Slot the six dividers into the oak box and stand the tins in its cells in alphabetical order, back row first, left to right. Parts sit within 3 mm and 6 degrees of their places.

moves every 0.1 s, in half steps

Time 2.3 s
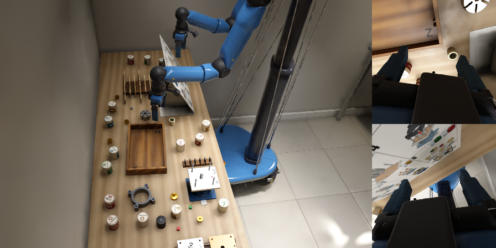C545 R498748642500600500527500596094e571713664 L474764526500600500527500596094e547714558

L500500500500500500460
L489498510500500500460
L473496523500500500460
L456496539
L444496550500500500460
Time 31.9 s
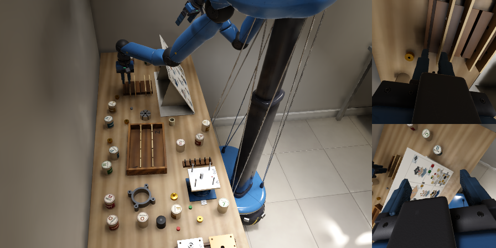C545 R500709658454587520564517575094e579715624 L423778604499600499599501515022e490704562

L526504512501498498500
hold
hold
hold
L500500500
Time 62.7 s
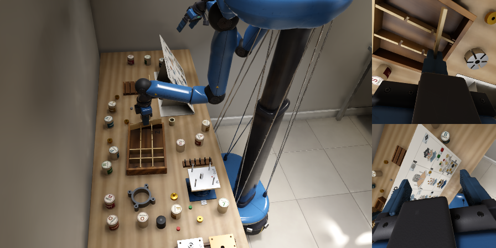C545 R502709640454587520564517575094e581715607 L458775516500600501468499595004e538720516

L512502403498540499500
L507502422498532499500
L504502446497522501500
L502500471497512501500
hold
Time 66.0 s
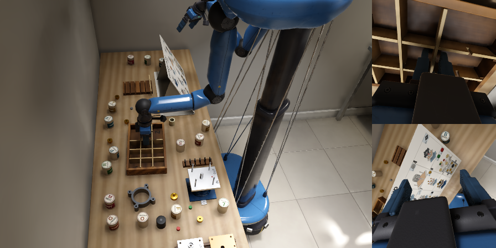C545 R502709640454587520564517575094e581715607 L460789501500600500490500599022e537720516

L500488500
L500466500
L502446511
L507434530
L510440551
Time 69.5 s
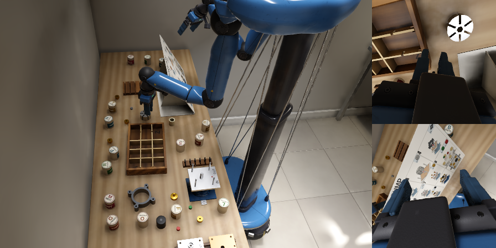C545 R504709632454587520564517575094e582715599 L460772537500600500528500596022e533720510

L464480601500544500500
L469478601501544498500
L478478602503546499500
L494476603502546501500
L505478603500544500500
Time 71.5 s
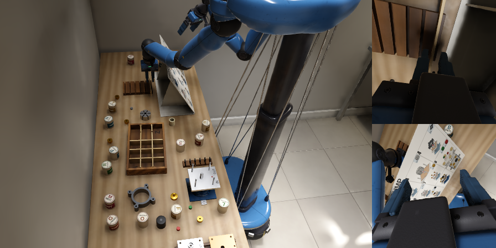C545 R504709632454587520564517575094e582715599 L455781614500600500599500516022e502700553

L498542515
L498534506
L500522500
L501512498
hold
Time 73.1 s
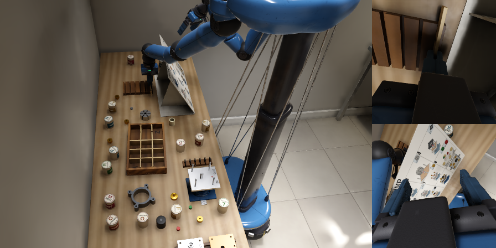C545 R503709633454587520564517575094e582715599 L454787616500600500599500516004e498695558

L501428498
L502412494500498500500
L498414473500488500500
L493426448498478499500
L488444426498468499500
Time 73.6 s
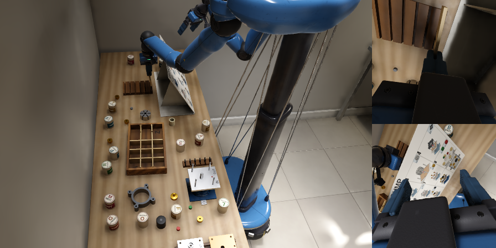C545 R504709632454587520564517575094e582715599 L454766610500600501597500524004e504704548

L485460408498462499500
L487478397498458499500
L494490394498454499500
L499498393498454499500
L504500393500454500500
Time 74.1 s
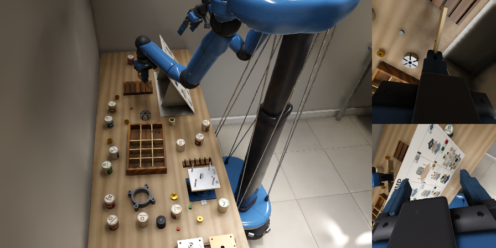C545 R503709632454587520564517575094e582715599 L451760583500600501580500560004e511713531

L507502393499454502500
L507506393497454501500
L510512395498454499500
L517520399498456499500
L522532402498458499500
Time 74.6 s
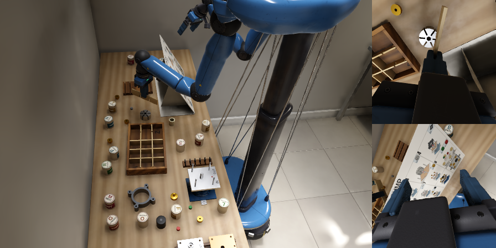C545 R504709632454587520564517575094e582715599 L453762556500600500550500587004e523719516

L522542405500460500500
L519544408499460502500
L512540406497458501500
L506528404498458499500
L504518408500462500500
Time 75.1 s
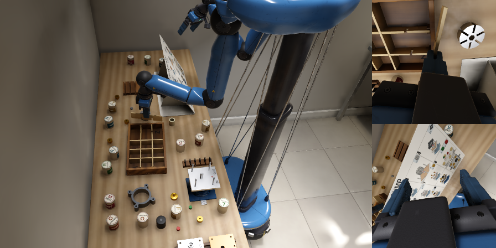C545 R504709632454587520564517575094e582715599 L458773527500600500508500600004e536720508

L502510426499468502500
L503504447497476501500
L501500472
L501498491
L500498500500500500500
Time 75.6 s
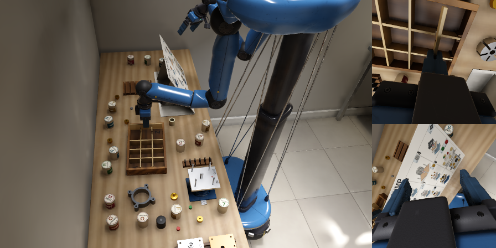C545 R504709632454587520564517575094e582715599 L459775514500600500490500600004e538720508

hold
L500502500
L500508500500500496500
L500512500501500491500
L499512502501500491500
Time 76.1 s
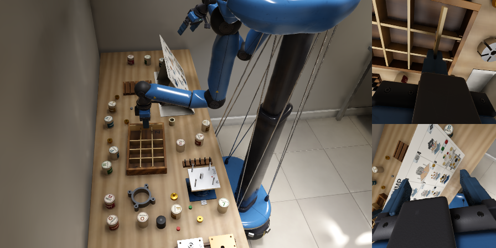C545 R504709632454587520564517575094e582715599 L459776515503600500490500599004e536720508

L497512501500500493500
L498512499500500496500
L500510500
L497508501
L496508500
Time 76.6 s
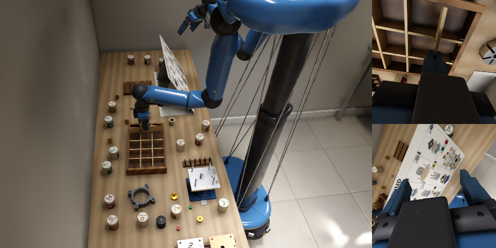C545 R504709632454587520564517575094e582715599 L458780515507600501490500599004e534720508

L497510498
L498512499501500503500
L500514500500500507500
L502514501498500511500
L502516501499500509500
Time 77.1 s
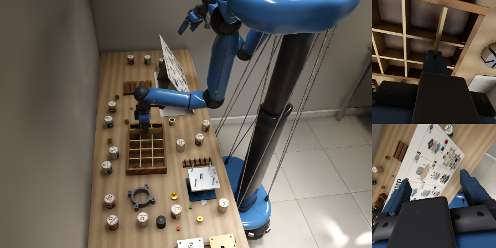C545 R504709632454587520564517575094e582715599 L458783515502600500490500599004e536720508

L503520499500500504500
L501524498
L500524500
L500514500
hold
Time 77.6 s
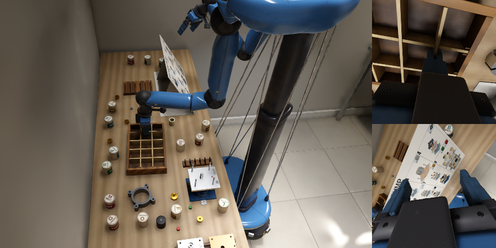C545 R504709632454587520564517575094e582715599 L458789515500600500490500599004e537720508

hold
L500500500500500500518
hold
hold
hold
hold
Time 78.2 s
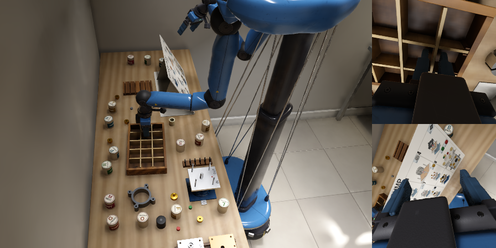C545 R504709632454587520564517575094e582715599 L458789515500600500490500599022e537720508

hold
L500496500
L500480500
L498462499502500501537
L491446499
L478436498500500500500
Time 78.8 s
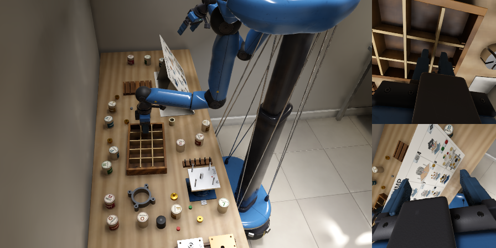C545 R504709632454587520564517575094e582715599 L458783514500600500490500599022e537720508

L457446496
L442466494
L448482493
L463494495
L479498499
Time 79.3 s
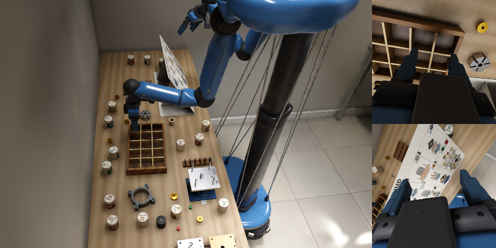C545 R503709632454587520564517575094e582715599 L445773513500600500490500599059e525719509

hold
hold
hold
hold
hold
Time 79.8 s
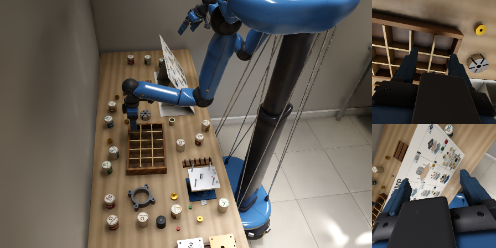C545 R504709632454587520564517575094e582715599 L444772513500600500490500599059e524719509

B500500502
B500500509
L501500498 B500499518
B500499527
B501499535
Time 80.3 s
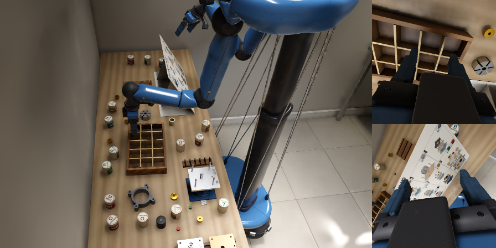C545 R499709628453587517560517578094e579715599 L446772506500600500485500599059e526719506

B501498543
B501497551
B501497559
B501497564
B501497569
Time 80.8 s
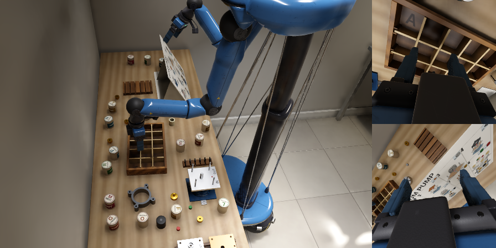C545 R481709609451587507543517589094e566715597 L455772478500600500465500593059e533719495

B502497573
B502496577
B501496579
B501497579
B502497579
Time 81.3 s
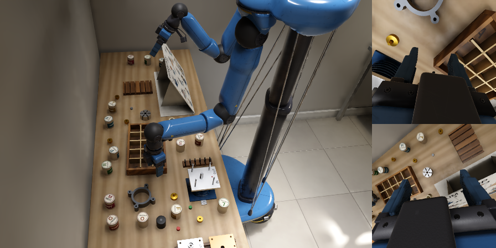C545 R465709576451587492515517597094e549715589 L478772444500600500439500579059e548719482

B502496577
B501496575
B501497571
B502497566
B502497561
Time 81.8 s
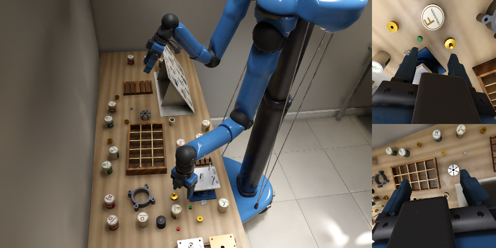C545 R458709542455587479487517598094e536715578 L508772418500600500419500558059e564719475

B501497555
B500498547
B501498540
B501499532
B500499522
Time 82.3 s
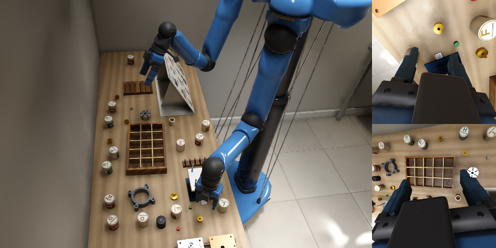C545 R459709520459587471470517594094e529715570 L530772407500600500410500543059e575719473

B500500512
hold
hold
R486506517498506496465 L475500506500502500500
R475516539494514494500 L449500513500506500500
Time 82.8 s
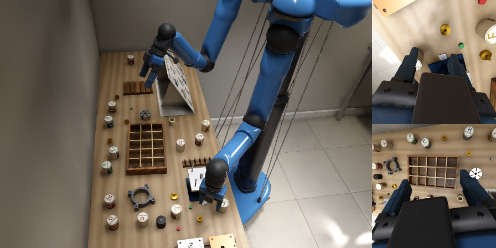C545 R459709518460587471469517593094e528715569 L532772406500600500409500542059e576719472

R480528565490524489500 L430500531500516500500
R492538590487534483500 L421500554500526500500
R502542601486540481500 L418500566500532500500
R507542604486540481500 L418500569499532502500
R508542602487540483500 L420502570501534503500
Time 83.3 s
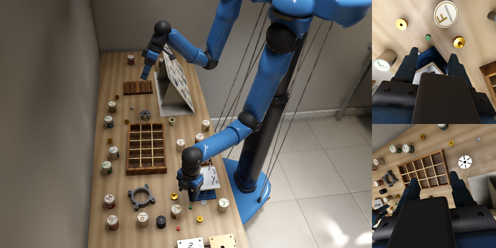C545 R456720543465589472504532595059e535718580 L509773421500600499422500562059e570718472

R506542599487540483500 L427502574502536501500
R501542598489540481500 L440502583500540500500
R495544601490540482500 L454504594500544500500
R488544601491540485500 L473504602502546501500
R482542600489540484500 L492502606502546501500
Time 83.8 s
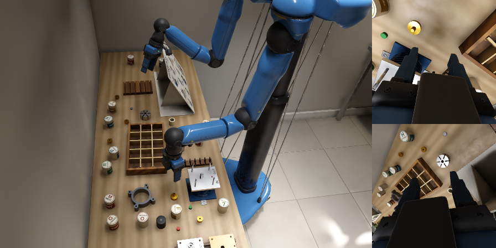C545 R456732571469592474545538581059e542720587 L494774445500600500452500588059e567718477

R477540599492540483500 L512502605502546501500
R474540600492540483500 L528504601502546501500
R472540596492540483500 L544504595502542501500
R468538596494540484500 L556502590500538500500
R469538597495540485500 L559502590501538498500
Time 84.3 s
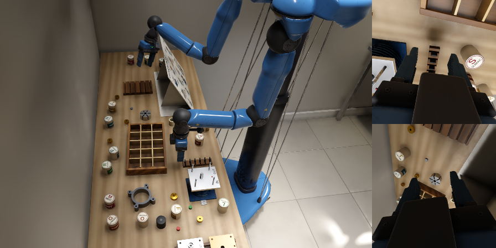C545 R448744598475594475577534553059e534718592 L503775473500600499492501600059e582720483

R475540598495540485500 L558504591503538499500
R477540599492540486500 L555504592503540499500
R479540600492542486500 L551504594500540500500
R479540600495542485500 L548504592500540500500
R480542599496542483500 L548502585503536499500
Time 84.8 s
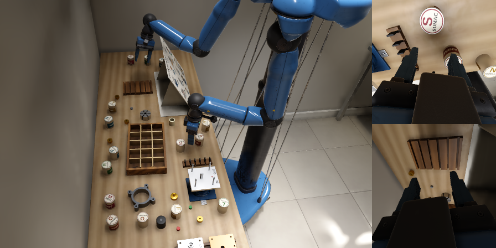C545 R442755626480595477596524516059e523714602 L517776499500600499530501595059e595719480

R484542599497542486500 L546502558503524499500
R495540601497542486500 L543500530503512499500
R513538598497542486500 L527500510
R528538594497540486500
R537534580499536487500 L502500501500500500500
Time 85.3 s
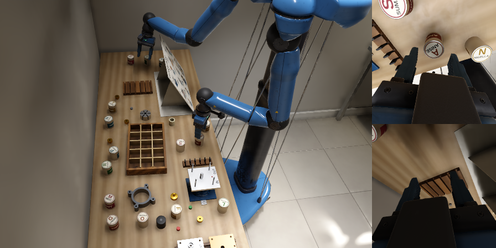C545 R444767654485597479596510475059e515707616 L526776507500600500541500591059e600718477

R540528568499530490500
R543524558501526491500
R549522553501524491500
R560520548500520493500
R568516539500518496500
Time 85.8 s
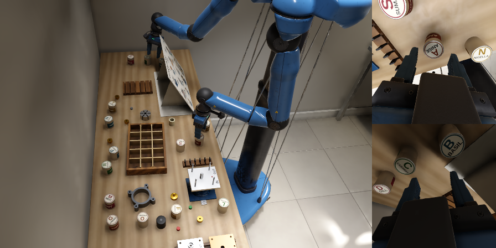C545 R457774670489598481588501452059e518705623 L526776507500600500542500591059e600718477

R565510520499512497500
R554504508
R529500502501500498500
R508500498
hold
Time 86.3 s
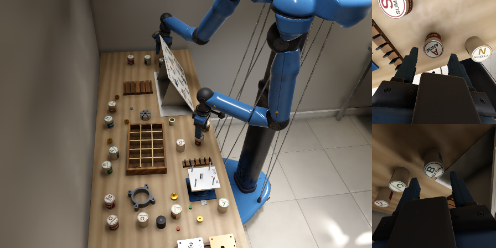C545 R469775673489598482585500447059e525708622 L526776507500600500542500591059e600718477

hold
hold
hold
L501512498
L501524498
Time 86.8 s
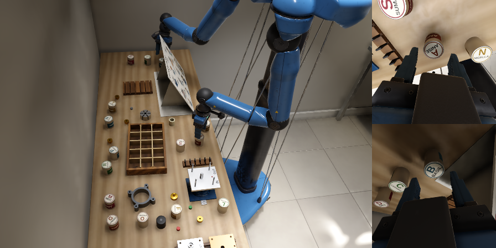C545 R469776673489598482585500447059e525708622 L526777507500600500542500591059e600718477

L500532500
L500536500
L500530500500498500500
L500522500
hold
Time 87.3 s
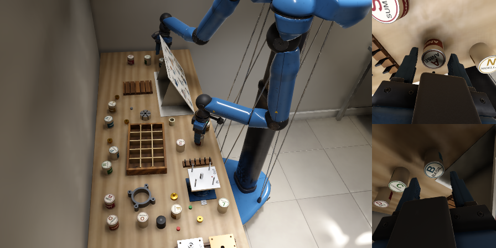C545 R469776673489598482585500447059e525708622 L526785507500600500541500591059e599719477

hold
L500500500500500500474
hold
hold
hold
hold
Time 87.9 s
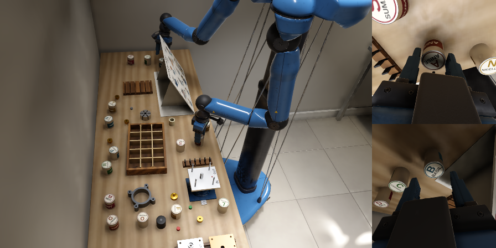C545 R469776673489598482585500447059e525708622 L526786507500600500541500591043e599719477

hold
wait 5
L498498499
hold
hold
hold
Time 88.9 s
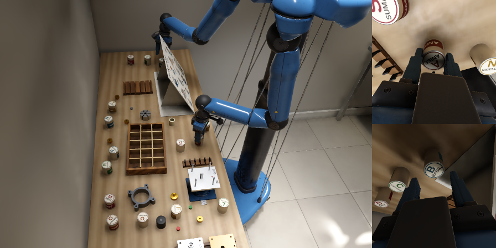C545 R469776673489598482585500447059e525708622 L525786507500600500541500591042e599719477

L500476500
L500450500
L493428496500492500500
L483418489500480500500
L465436480500462500500
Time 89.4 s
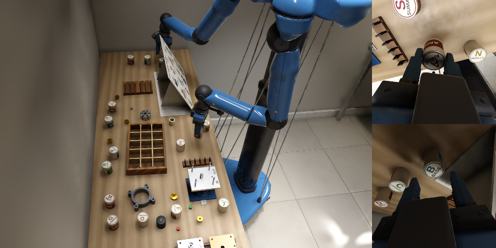C545 R469775673489598482585500447059e525708622 L524771506499600500534500594042e598719478

L449464472501446498500
L441484467501438498500
L439492466498436499500
L441496467497436501500
L442500468499436502500
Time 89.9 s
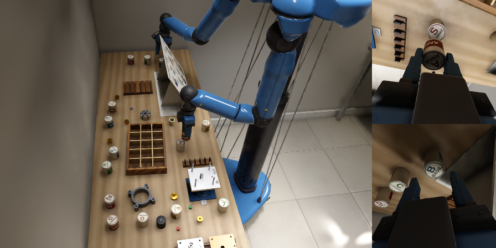C545 R469776673489598482585500447059e525708622 L506766496500600500471500596042e585720483

L442500468499436502500
L443500466499438502500
L443500466500438500500
L442500468500436500500
L442500468499436502500
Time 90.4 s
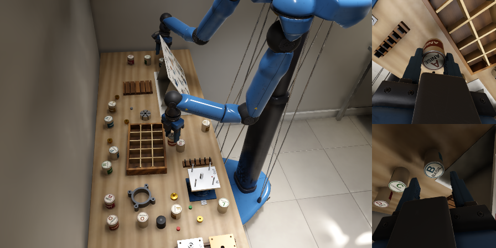C545 R469776673489598482585500447059e525708622 L490766487500600500421500561042e571719484

L442500468499438502500
L441498467500438500500
L442498468500438500500
L443500466499438502500
L443500466499436502500
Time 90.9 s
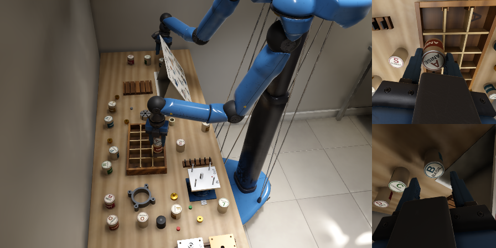C545 R469776673489598482585500447059e525708622 L474767478500600500400500504042e555716482

L442498468499436502500
L442500468499438502500
L442500468500438500500
L442498468500436500500
L445498467499438502500
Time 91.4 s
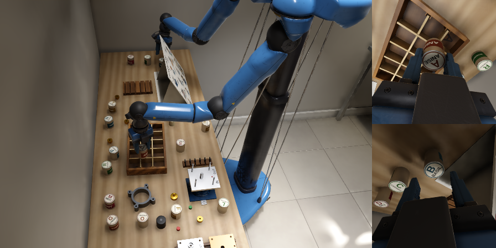C545 R469776673489598482585500447059e525708622 L458767469501600500416500445042e538708478

L450500471499444502500
L460500477499456502500
L472498484499468502500
L487498491502484501500
L497498498502496501500
